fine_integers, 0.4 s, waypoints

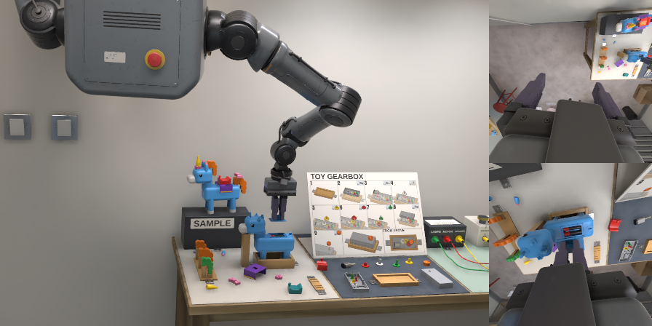R 340 -393 173, -1 1 -100, 24 -97 -1, 13. L 320 108 591, 0 0 -100, 0 -100 0, 94. Base. Camera -1589 -297 838, 97 1 -25, 3 -100 6
34042,-39324,17348,-31086,-3863,127,1272,32044,10780,59125,-31403,-4,-6,9400,0,0,0

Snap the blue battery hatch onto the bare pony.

34803,-39748,13302,-31166,-3720,38,0,32026,10794,59118,-31409,-3,8,9400,-9,1,0
